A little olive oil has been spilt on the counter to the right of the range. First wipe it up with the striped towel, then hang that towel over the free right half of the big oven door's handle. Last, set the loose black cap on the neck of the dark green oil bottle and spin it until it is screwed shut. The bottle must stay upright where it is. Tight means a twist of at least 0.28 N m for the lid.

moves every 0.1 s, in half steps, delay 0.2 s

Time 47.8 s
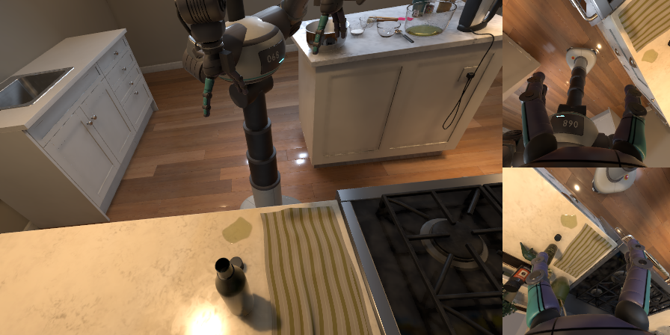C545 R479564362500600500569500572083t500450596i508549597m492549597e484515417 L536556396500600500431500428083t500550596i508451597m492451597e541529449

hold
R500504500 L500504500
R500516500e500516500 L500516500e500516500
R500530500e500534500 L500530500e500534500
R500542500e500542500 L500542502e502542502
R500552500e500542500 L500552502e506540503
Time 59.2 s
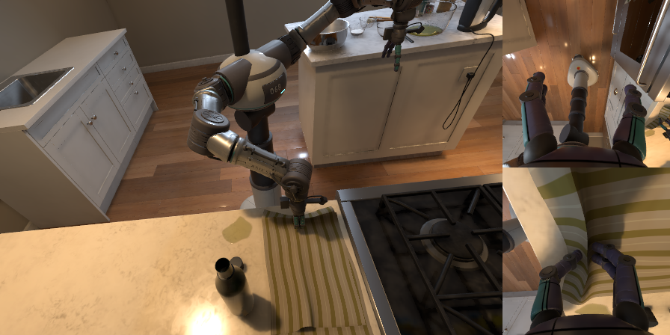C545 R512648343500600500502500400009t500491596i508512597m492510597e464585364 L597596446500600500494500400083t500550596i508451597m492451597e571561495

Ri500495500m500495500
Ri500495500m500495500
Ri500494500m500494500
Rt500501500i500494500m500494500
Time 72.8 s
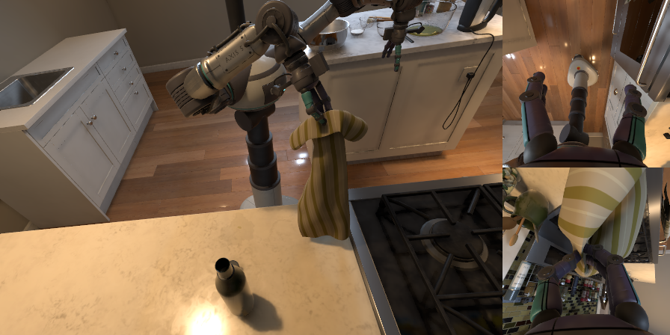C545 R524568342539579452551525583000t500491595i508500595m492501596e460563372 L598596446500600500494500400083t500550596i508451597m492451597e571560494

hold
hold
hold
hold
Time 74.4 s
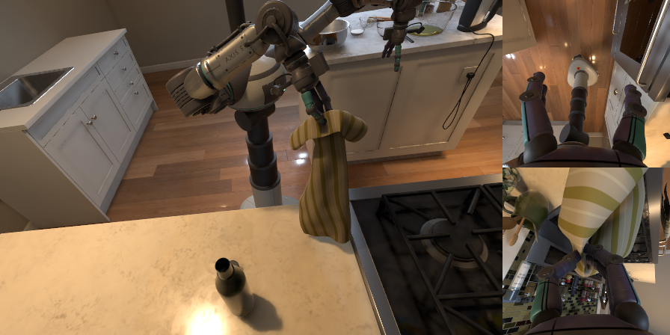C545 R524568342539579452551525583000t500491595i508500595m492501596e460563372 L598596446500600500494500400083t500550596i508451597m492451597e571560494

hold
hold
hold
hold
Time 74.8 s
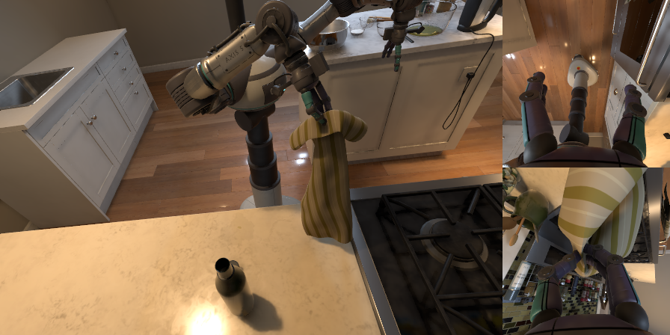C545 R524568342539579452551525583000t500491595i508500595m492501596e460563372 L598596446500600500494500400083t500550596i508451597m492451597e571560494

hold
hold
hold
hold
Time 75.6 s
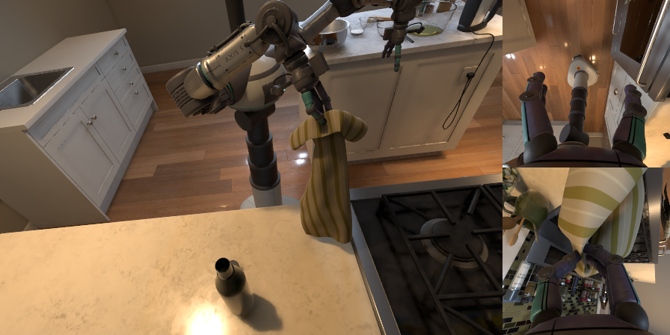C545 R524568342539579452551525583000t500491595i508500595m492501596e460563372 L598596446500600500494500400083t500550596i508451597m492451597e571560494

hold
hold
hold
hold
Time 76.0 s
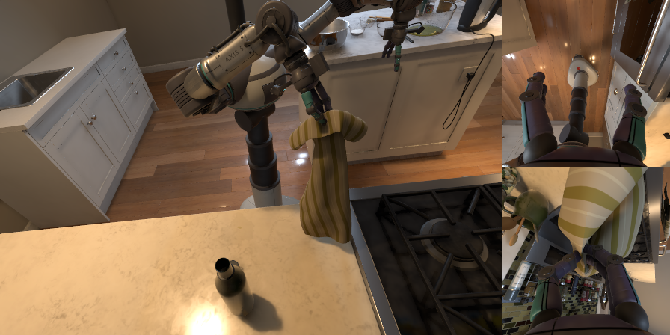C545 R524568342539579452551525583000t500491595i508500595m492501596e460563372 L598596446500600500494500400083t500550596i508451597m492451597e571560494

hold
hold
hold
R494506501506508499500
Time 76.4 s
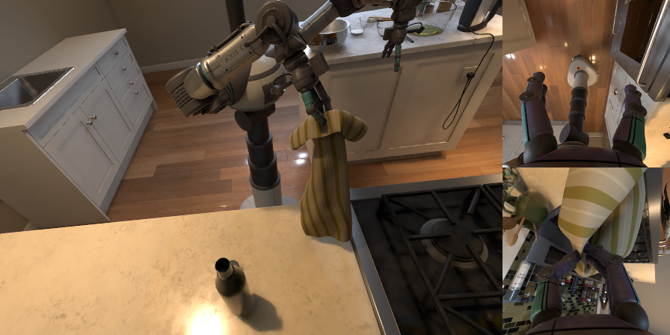C545 R524568342539579452551525583000t500491595i508500595m492501596e460563372 L598596446500600500494500400083t500550596i508451597m492451597e571560494

R486516502512518499500
R476528503522530499500
R468540502530542499500
R462546502534548498500
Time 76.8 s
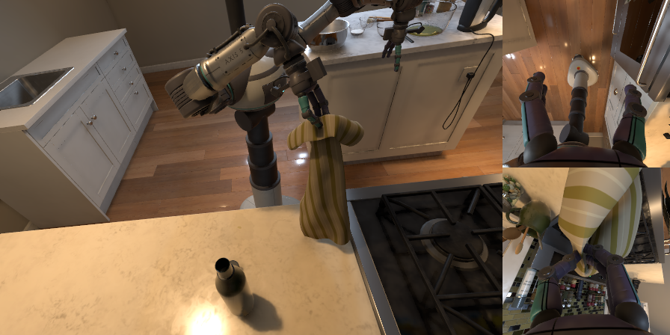C545 R522570342536581453556521580000t500491595i508500595m492501596e460564372 L598596446500600500494500400083t500550596i508451597m492451597e571560494

R460550501534550498500
R458560501534548498500e476530485
R454572501532544500500e470538483
R449590498527538505500e460542486
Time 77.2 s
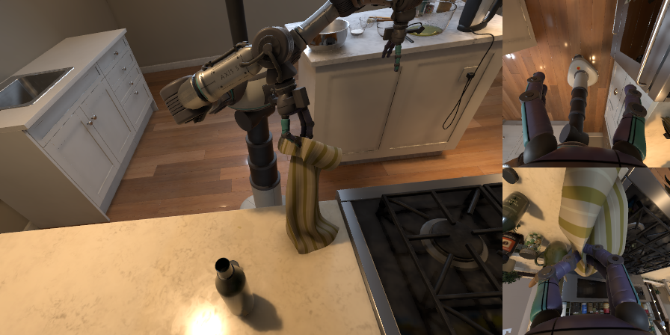C545 R514580343523590464581503559000t500491595i508500595m492501596e456566370 L598596446500600500494500400083t500550596i508451597m492451597e571560494

R445604498525534507500e454546489
R443610499525532509500e457552491
R443612499523530509500
R445610496521530510500
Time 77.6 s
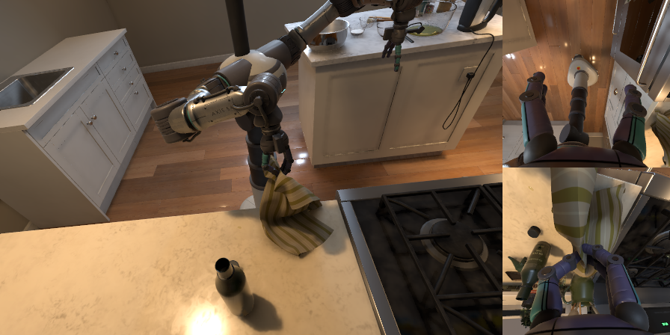C545 R502603343510598482596495528000t500491595i508500595m492501596e448576367 L597596446500600500494500400083t500550596i508451597m492451597e571560494

R447608498521528508500
R454600499517520506500
R460588499511512505500
R466578498504506502500
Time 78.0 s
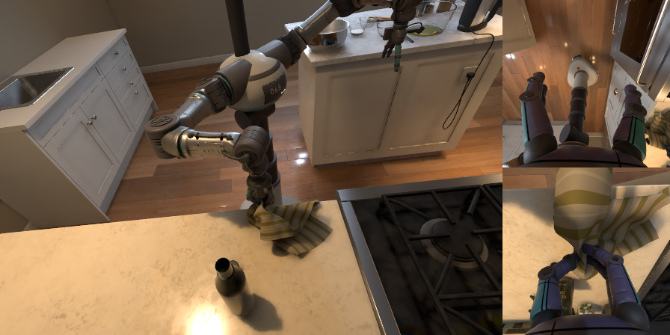C545 R491625342502600495600498508000t500491595i508500595m492501596e439586367 L597596446500600500494500400083t500550596i508451597m492451597e571560494

R470568499
R466556500
R460544499
R452526500
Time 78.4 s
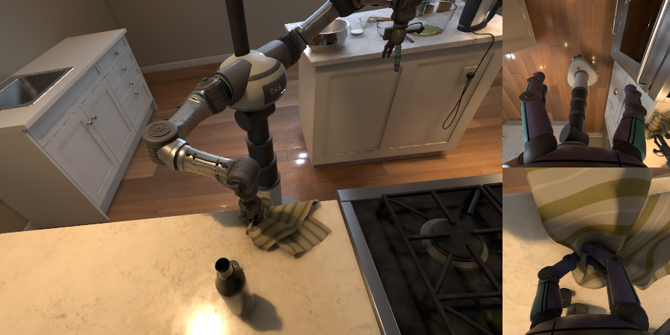C545 R482644342500600500600500502000t500491595i508499595m492501596e434591368 L597596446500600500494500400083t500550596i508451597m492451597e571560494

R446510500
R439508499
R437508497
R435508495
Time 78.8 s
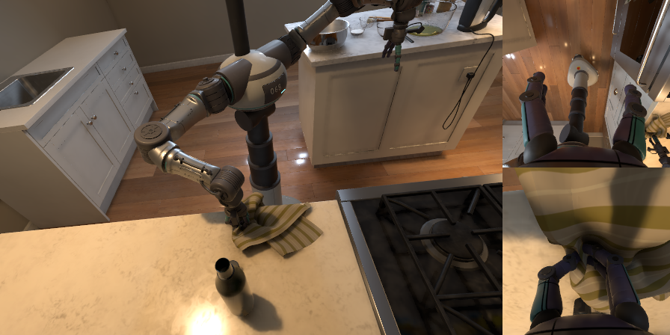C545 R472648342501600499600499502000t500491595i508500595m492501596e427594372 L598596447500600500494500400083t500550596i508451597m492451597e571560494

R433508494
R429508492
R428508490
R430508490
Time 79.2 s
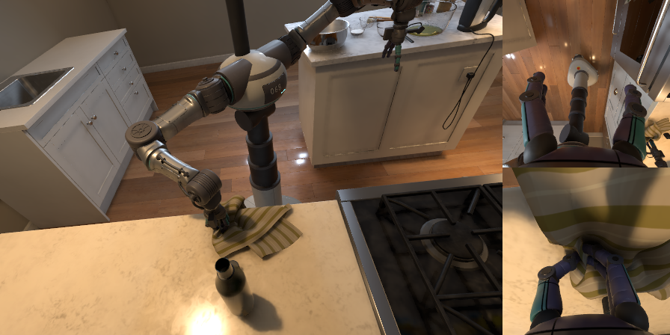C545 R460648341501600499600499502000t500491595i508500595m492501596e418596378 L598596447500600500494500400083t500550596i508451597m492451597e571560494

R435508491
R449508494
R467508494
R481508496
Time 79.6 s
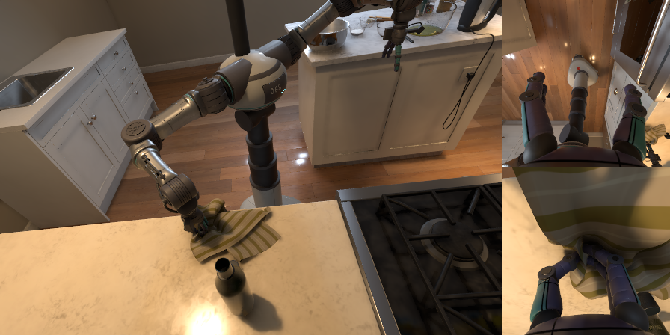C545 R444648339501600499600499502000t500491595i508500595m492501596e412599384 L598596447500600500494500400083t500550596i508451597m492451597e571560494

hold
hold
hold
hold
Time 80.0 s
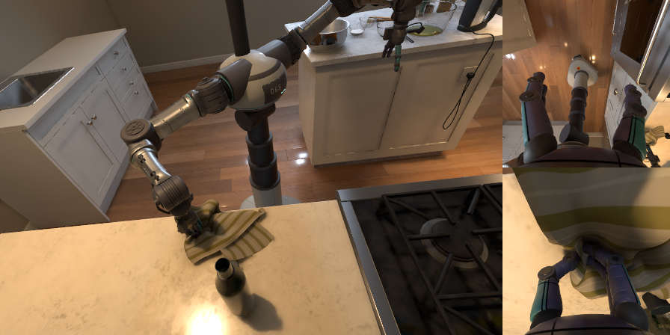C545 R441648339500600499600500503000t500491595i508500595m492501596e411599386 L598596447500600500494500400083t500550596i508451597m492451597e571560494

R502492500498498502500
R510472501494496503500
R527442503488490501500
R541420505482486502500
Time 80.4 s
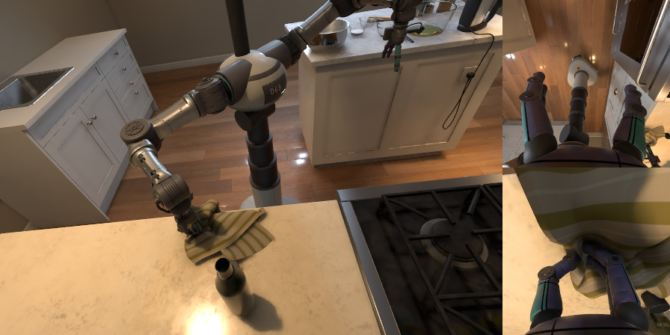C545 R441647339500600498600500503000t500491595i508500595m492501596e411599386 L598596446500600500494500400083t500550596i508451597m492451597e571560494

R561418505482480502500
R581426503484472500500
R599434503486466500500
R611438503488462499500
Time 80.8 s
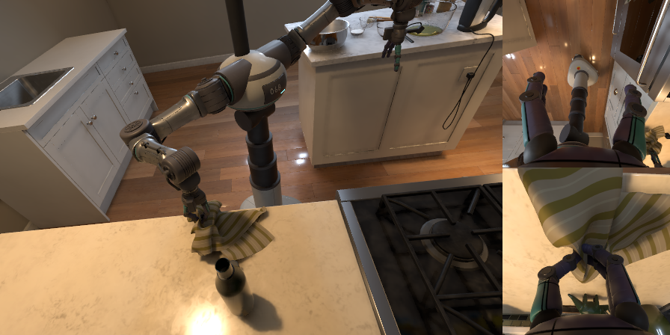C545 R453630339499599485599503516000t500491595i508499595m492501596e412598384 L597596446500600500494500400083t500550596i508451597m492451597e571560494

R615440503490462499500
R613438501490462497500
R605430502485464496500
R595418505479464494500e567464474
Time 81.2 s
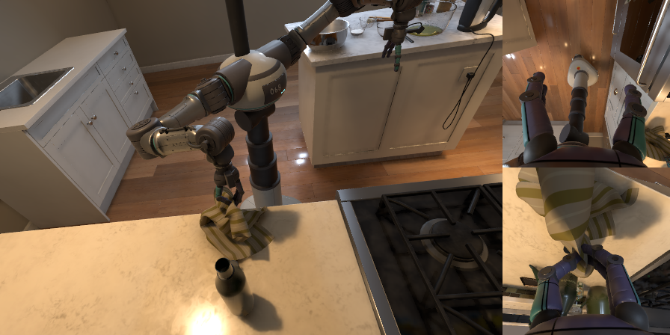C545 R477617340505597477590505543000t500491595i508499595m492501596e424591373 L597596446500600500494500400083t500550596i508451597m492451597e571560494

R587408506477466493500
R583404506477466493500
R583402506475466493500
R583402506473466493500
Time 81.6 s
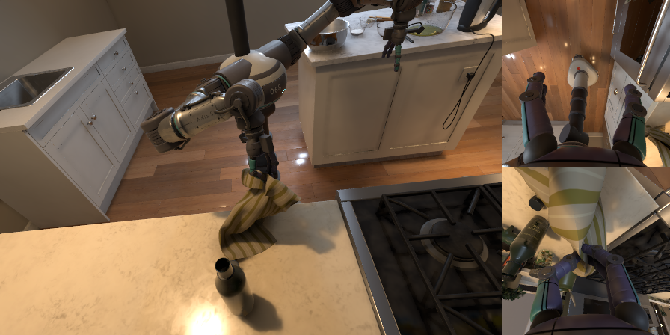C545 R498598340517592466576510564000t500491595i508499595m492501596e439582367 L597596446500600500494500400083t500550596i508451597m492451597e571560494

R582404509475466493500e567456508
R582410515477466493500e568460514
R583430535485466494500e565464519
R581450557492466499500i500477481e563468523
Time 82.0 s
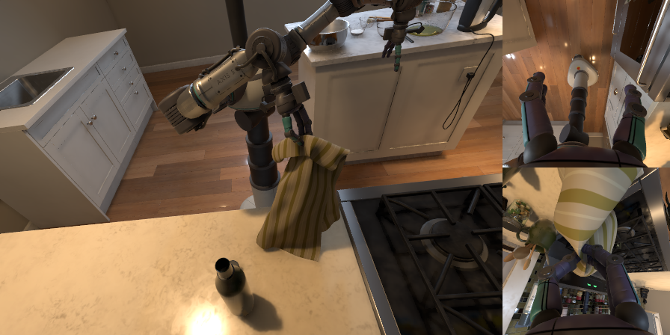C545 R517577342532584455558520579000t500491595i508499595m492501597e454571368 L597596446500600500494500400083t500550596i508451597m492451597e571560494

R581470577498466502500e563474525
R581486593504466504500e566480527
R582494597507468505500e568484532
R582496595506468503500e569486540
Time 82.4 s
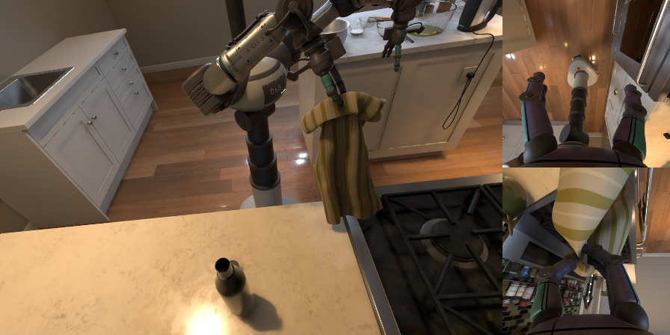C545 R536567356543581462536524590000t500491595i508499595m492501597e469564373 L597596446500600500494500400083t500550596i508451597m492451597e571560494

R580508581504472500500e563496537
R576522562502478498500e556508530
R575538540499484492500e546518517
R573552524499490488500e539528508
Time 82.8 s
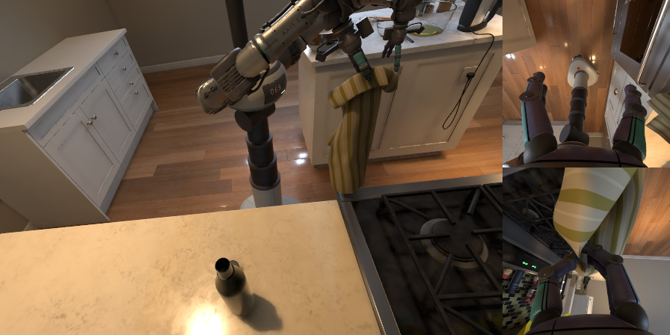C545 R554568375549583475514521597000t500491595i508499595m492502597e484561381 L598596446500600500494500400083t500550596i508451597m492451597e571560494

R573558518496492486500e539534508
R570558514496492486500m500472477
R559560507497494488500
R546562499497496492500
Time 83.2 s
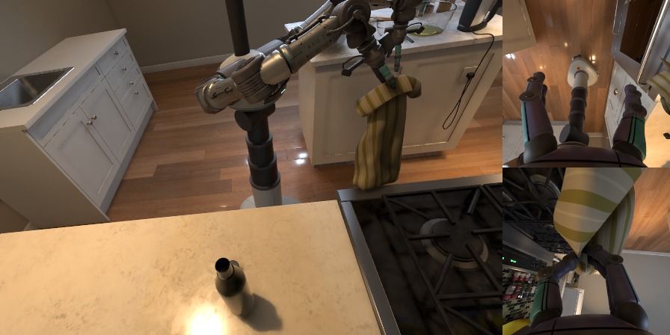C545 R568578381557579478508521597000t500491595i508499595m492502597e494567384 L598596446500600500494500400083t500550596i508451597m492451597e571560494

R526558485496498498500
R511552471494500503500
R503536453492502497500
R501518441487504489500e490522479
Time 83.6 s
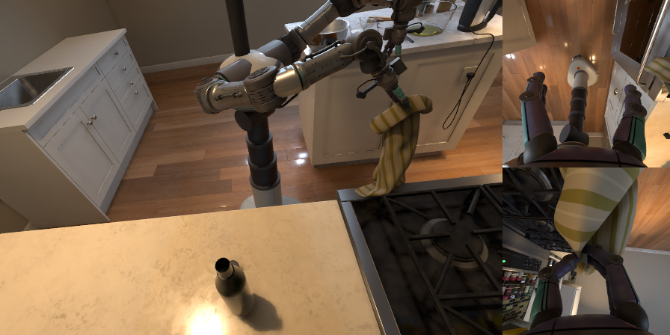C545 R579593379561576477506524597000t500491595i508499595m492502597e499574385 L598596446500600500494500400083t500550596i508451597m492451597e571560494

R500504434482504484500
R500498430480504480500
R498496430480504480500
R499496436480504482500
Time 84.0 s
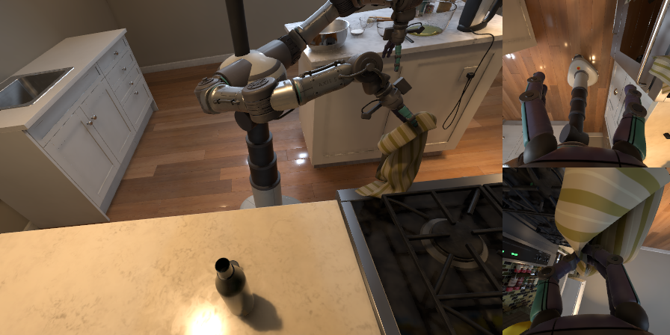C545 R580596366567567468511534593000t500491595i508499595m492502597e497578381 L598596446500600500494500400083t500550596i508451597m492451597e571560494

R500496452484504488500
R500496468491502493500
R500498484496500496500
R500498496498500498500
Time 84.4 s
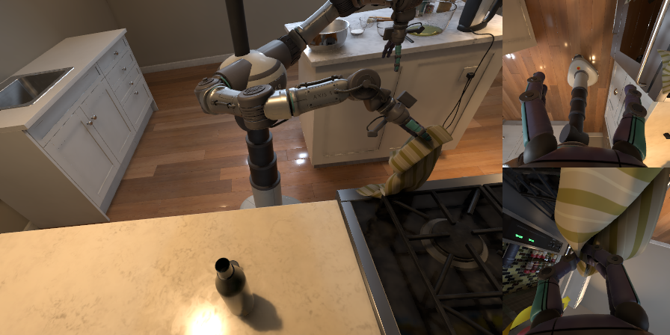C545 R580595353573555458518543588000t500491595i508499595m492502597e494580377 L598596446500600500494500400083t500550596i508451597m492451597e571560494

hold
hold
hold
hold
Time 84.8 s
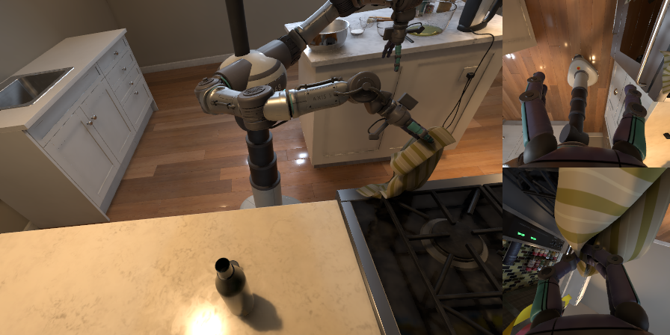C545 R580595352573553457519544588000t500491595i508499595m492501597e494581377 L598596446500600500494500400083t500550596i508451597m492451597e571560494

hold
hold
hold
hold
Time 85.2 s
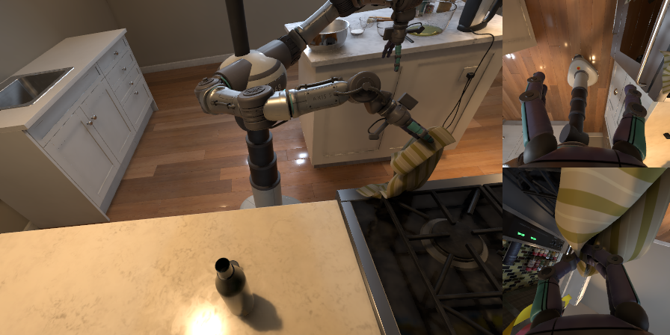C545 R580595352573553457519544588000t500491595i508499595m492501597e494581377 L598596446500600500494500400083t500550596i508451597m492451597e571560494

hold
hold
hold
R499500506502500502500
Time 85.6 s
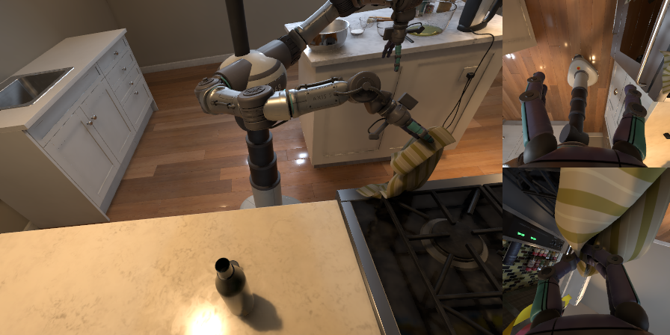C545 R580595352573553457519544588000t500491595i508499595m492501597e494581377 L598596446500600500494500400083t500550596i508451597m492451597e571560494

R500502516505500505500
R499502530509498509500
R499504540514496513500
R499506544514496515500e513498511
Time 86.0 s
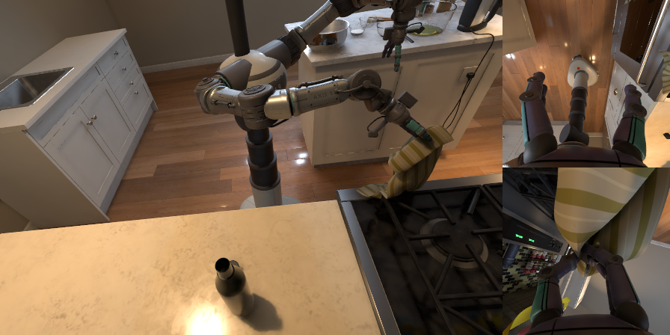C545 R580596354572556459517542589000t500491595i508499595m492502597e494580378 L598596446500600500494500400083t500550596i508451597m492451597e571560494

R499504544514498515500e514500513
R498504534511498511500
R499502522507498507500
hold
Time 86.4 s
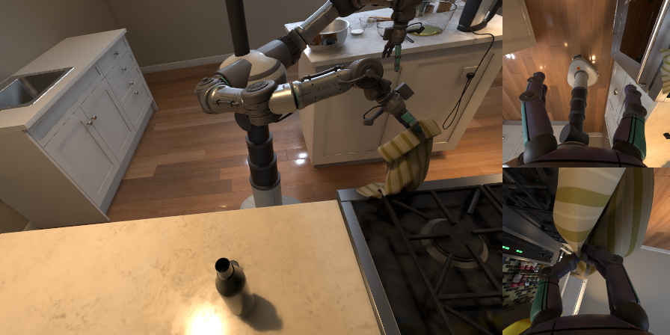C545 R580597363567566466512535593000t500491595i508499595m492501597e496579380 L598596446500600500494500400083t500550596i508451597m492451597e571560494

R500500502502500500500
hold
hold
hold
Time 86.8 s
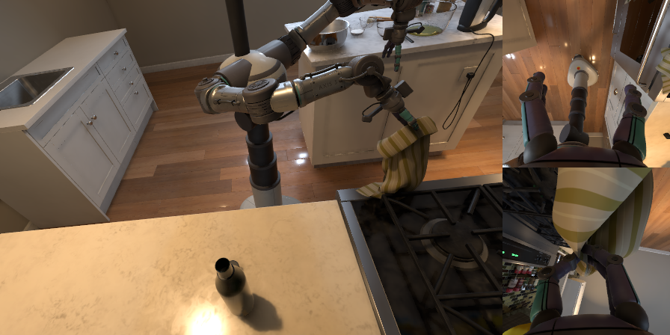C545 R580597366565569469510532594000t500491595i508499595m492501597e497579381 L598596446500600500494500400083t500550596i508451597m492451597e571560494

hold
hold
hold
hold
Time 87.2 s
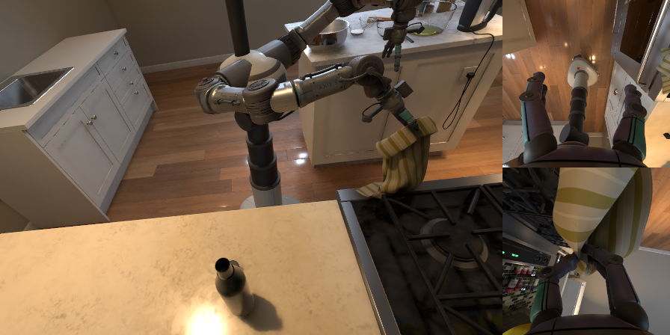C545 R580597366565569469510532594000t500491595i508499595m492501597e497579381 L598596446500600500494500400083t500550596i508451597m492451597e571560494

hold
hold
hold
hold
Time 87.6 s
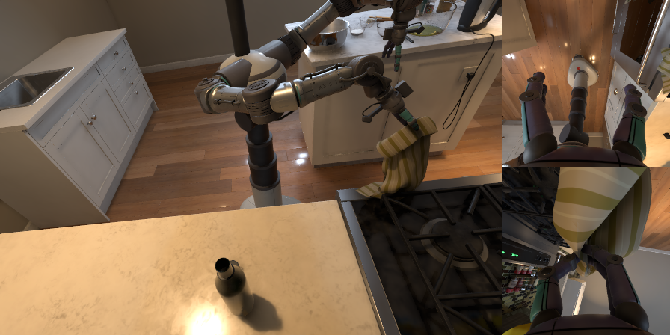C545 R580597366565569469510532594000t500491595i508499595m492501597e497579381 L598596446500600500494500400083t500550596i508451597m492451597e571560494

hold
hold
hold
hold
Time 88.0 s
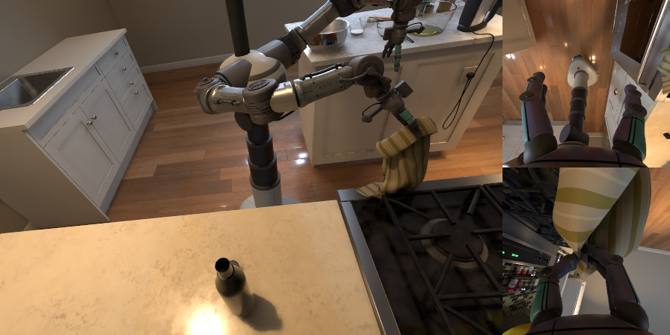C545 R580597366565569469510532594000t500491595i508499595m492501597e497579381 L598596446500600500494500400083t500550596i508451597m492451597e571560494

hold
hold
hold
R499488508
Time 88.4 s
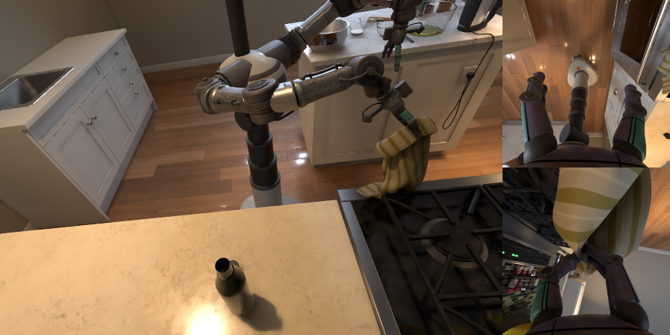C545 R580597366565569469510532594000t500491595i508499595m492501597e497579381 L598596446500600500494500400083t500550596i508451597m492451597e571560494

R498476518502498500500
R498460532504498498500
R497446545505498495500
R498444553508496497500
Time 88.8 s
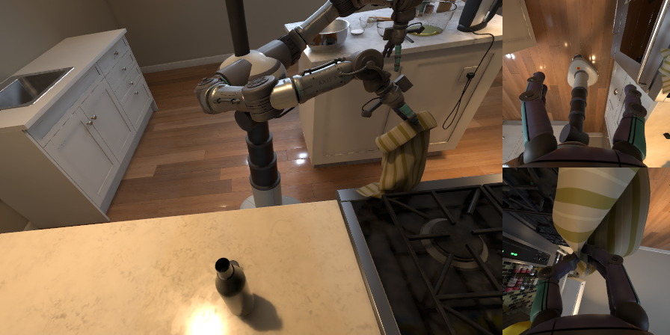C545 R579594368566569470510531595000t500491595i508499595m492501597e497578381 L598596446500600500494500400083t500550596i508451597m492451597e571560494

R498450555508496499500
R499464559508496503500
R499480561511496507500
R498500553511496509500e514500516
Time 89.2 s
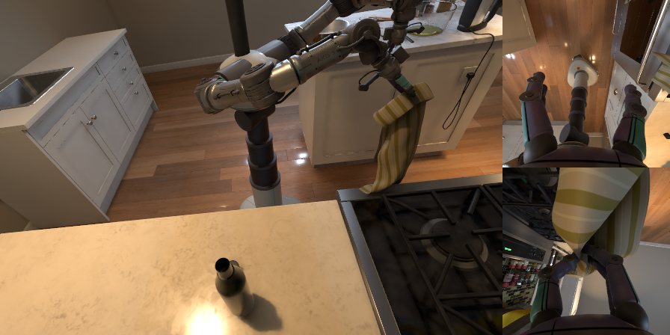C545 R579584378567570475508526596000t500491595i508499595m492501597e498571385 L598596446500600500494500400083t500550596i508451597m492451597e571560494

R499516540511498511500
R499530526508498513500
R500538514506498513500
R501532506503500510500
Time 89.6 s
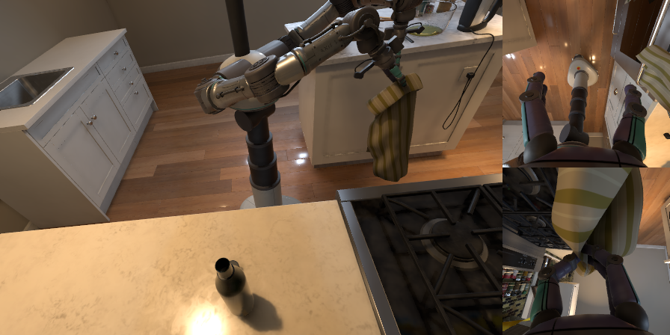C545 R579584391562576483504518598000t500491595i508499595m492501597e500570389 L598596446500600500494500400083t500550596i508451597m492451597e571560494

R500522502503500506500
hold
R498502500
hold
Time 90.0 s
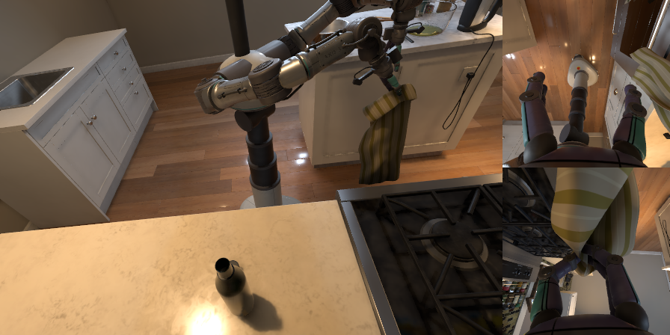C545 R579590392557581485503516599000t500491595i508499595m492501597e502572390 L598596446500600500494500400083t500550596i508451597m492451597e571560494

hold
hold
hold
hold
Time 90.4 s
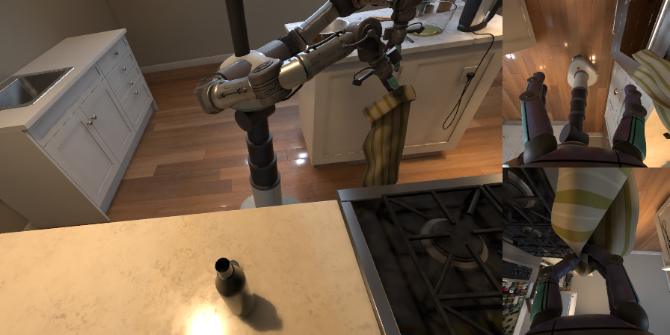C545 R579590392557581485503516599000t500491595i508499595m492501597e502572389 L598596446500600500494500400083t500550596i508451597m492451597e571560494

hold
hold
hold
hold
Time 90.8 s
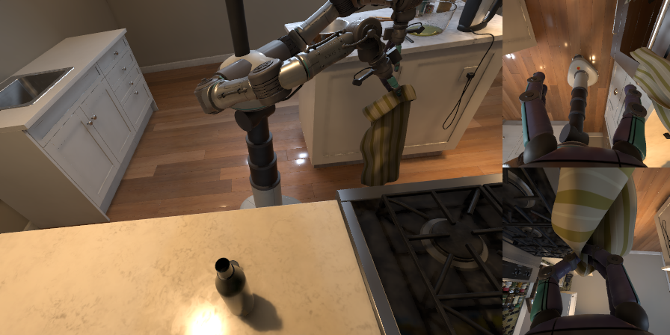C545 R579590392557581485503516599000t500491595i508499595m492501597e502572389 L598596446500600500494500400083t500550596i508451597m492451597e571560494

hold
hold
hold
hold
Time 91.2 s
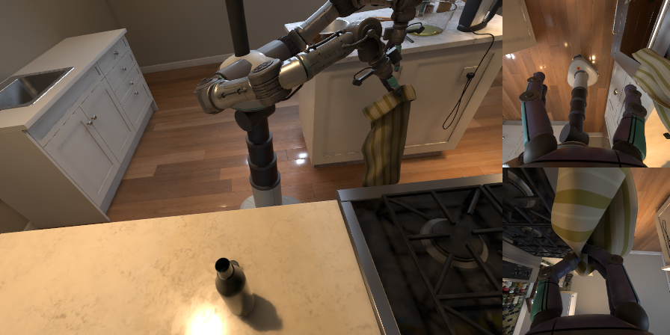C545 R579590392557581485503516599000t500491595i508499595m492501597e502572389 L598596446500600500494500400083t500550596i508451597m492451597e571560494

hold
hold
hold
hold
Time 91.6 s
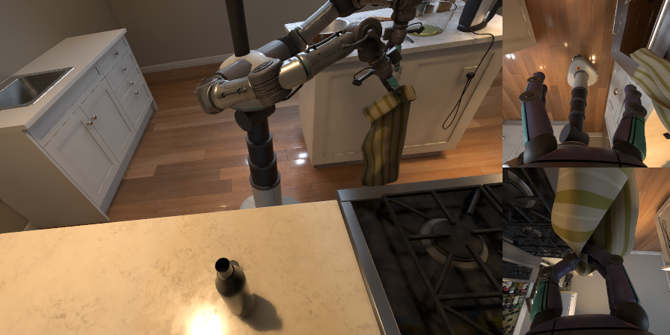C545 R579590392557581485503516599000t500491595i508499595m492501597e502572389 L598596446500600500494500400083t500550596i508451597m492451597e571560494

hold
hold
hold
hold
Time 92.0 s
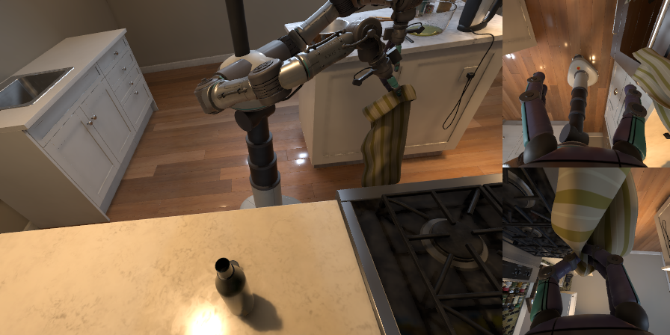C545 R579590392557581485503516599000t500491595i508499595m492501597e502572389 L598596446500600500494500400083t500550596i508451597m492451597e571560494

hold
hold
hold
hold
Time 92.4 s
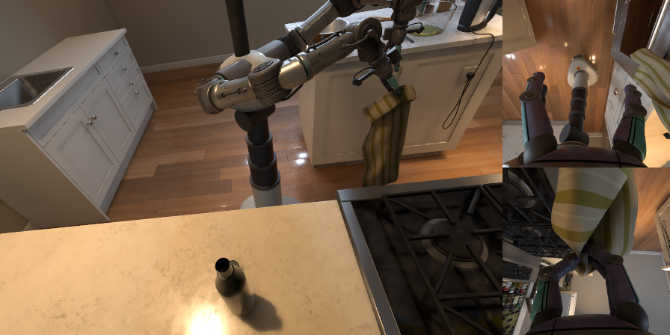C545 R579590392557581485503516599000t500491595i508499595m492501597e502572389 L598596446500600500494500400083t500550596i508451597m492451597e571560494

hold
hold
hold
hold
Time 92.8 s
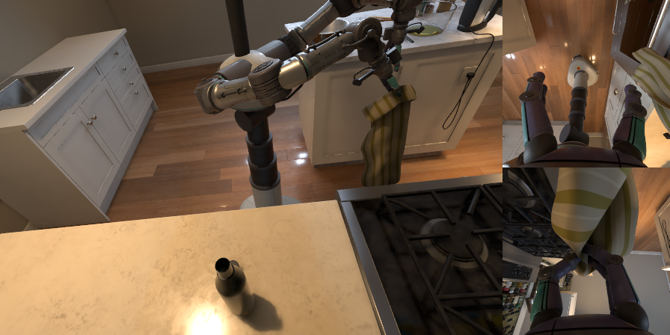C545 R579590392557581485503516599000t500491595i508499595m492501597e502572389 L598596446500600500494500400083t500550596i508451597m492451597e571560494

hold
hold
hold
hold
